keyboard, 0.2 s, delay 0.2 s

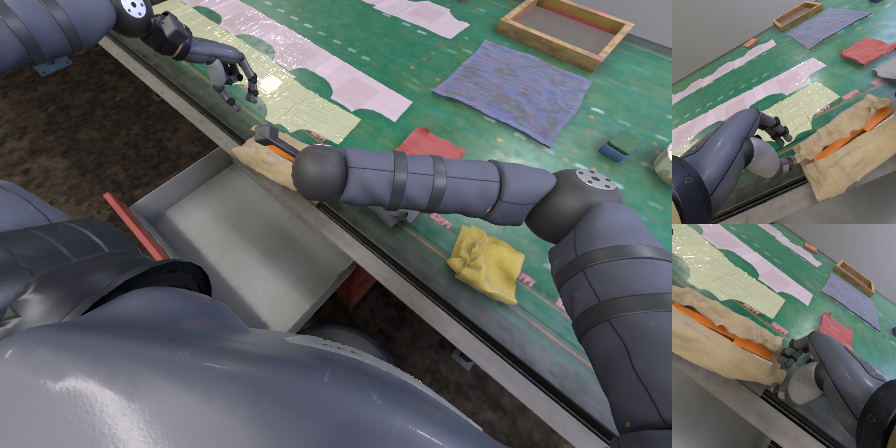R -12 462 334, -18 98 11, 53 1 85, 31, tips 15 24 124, 23 70 125, 6 70 125, -10 40 66, -21 39 60. L -199 396 512, 18 97 -16, -67 0 -74, 22, tips 15 -28 125, 24 -65 126, 6 -65 125, -10 -40 66, -21 -39 59. Base. Head 22 62. Camera 1348, 0 88 47, 100 0 0

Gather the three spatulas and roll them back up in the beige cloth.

R> f3 L> x1
